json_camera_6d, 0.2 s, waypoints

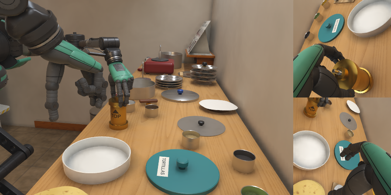R -136 18 447, -3 95 31, 62 -23 75, 80, tips 15 -1 124, 24 95 125, 6 95 125, -10 40 66, -21 39 59. L -106 9 852, -2 95 33, -51 -29 81, 64, tips 15 -8 124, 24 -87 125, 6 -87 125, -10 -40 59, -21 -40 53. Base. Camera 384, 2 -95 -31
{"right": {"position": [-0.136, 0.018, 0.447], "rotation": [-0.784, -0.210, 0.584, 0.620, -0.226, 0.751], "gripper": 0.080, "thumb": [0.015, -0.001, 0.124], "index": [0.024, 0.095, 0.125], "middle": [0.006, 0.095, 0.125], "ring": [-0.010, 0.040, 0.066], "little": [-0.021, 0.039, 0.059]}, "left": {"position": [-0.106, 0.009, 0.852], "rotation": [-0.861, 0.152, -0.486, -0.509, -0.289, 0.811], "gripper": 0.064, "thumb": [0.015, -0.008, 0.124], "index": [0.024, -0.087, 0.125], "middle": [0.006, -0.087, 0.125], "ring": [-0.010, -0.040, 0.059], "little": [-0.021, -0.040, 0.053]}, "base": [0.000, 0.000, 0.000]}

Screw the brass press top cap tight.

{"right": {"position": [-0.136, 0.018, 0.447], "rotation": [-0.784, -0.210, 0.584, 0.620, -0.225, 0.752], "gripper": 0.080, "thumb": [0.014, -0.001, 0.125], "index": [0.024, 0.095, 0.125], "middle": [0.006, 0.095, 0.125], "ring": [-0.010, 0.041, 0.066], "little": [-0.021, 0.039, 0.059]}, "left": {"position": [-0.108, 0.013, 0.853], "rotation": [-0.997, 0.002, -0.075, -0.072, -0.320, 0.945], "gripper": 0.049, "thumb": [0.017, -0.032, 0.122], "index": [0.023, -0.074, 0.124], "middle": [0.006, -0.075, 0.123], "ring": [-0.010, -0.041, 0.057], "little": [-0.021, -0.040, 0.052]}, "base": [0.000, 0.000, 0.001]}
